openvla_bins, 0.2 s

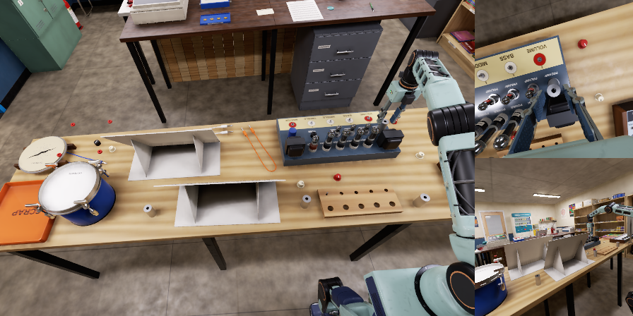R 641 -168 1054, 8 56 82, 100 -9 -3, 45. Base. Camera 945, -6 -57 -82

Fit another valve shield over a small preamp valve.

131 134 102 128 128 128 83 128 128 128
